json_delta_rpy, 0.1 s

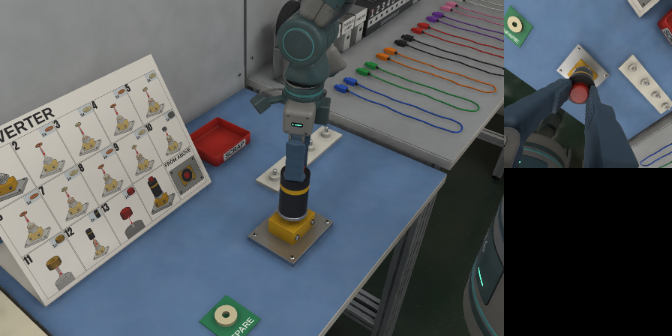R 501 -73 168, 0 -1 -100, 14 -99 1, 28. Base. Camera 334 632 748, 26 -73 -64, -94 -34 1

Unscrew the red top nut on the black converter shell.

{"arm": {"position": {"x": 3.1, "y": 0.9, "z": 0.0}, "rotation": {"roll": 0.0, "pitch": 0.0, "yaw": 12.2}, "grip": 0.20}}
